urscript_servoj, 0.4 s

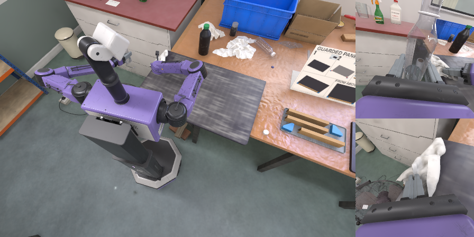R joints 92 13 63 89 18 48 76, 605 78 856, 70 38 -61, 47 -88 0, 3. L joints 85 85 69 124 -50 30 115, 566 283 963, 94 -31 -14, -32 -95 0, 50. Torso joints 720. Base. Camera -270 -372 1823, 42 15 -90, 27 -96 -4
servoj([1.5974, 0.2205, 1.1063, 1.5580, 0.3072, 0.8407, 1.3222]) # right
rq_move(246) # right
servoj([1.4881, 1.4824, 1.1995, 2.1593, -0.8660, 0.5265, 2.0000]) # left
rq_move(120) # left
set_torso([0.720])
set_base([0.000, 0.000, 0.0000])

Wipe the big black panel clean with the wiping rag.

servoj([1.5931, 0.2141, 1.1018, 1.5483, 0.3293, 0.8313, 1.3117]) # right
rq_move(255) # right
servoj([1.4889, 1.4813, 1.2001, 2.1569, -0.8637, 0.5244, 2.0006]) # left
rq_move(136) # left
set_base([0.000, 0.000, 0.0001])
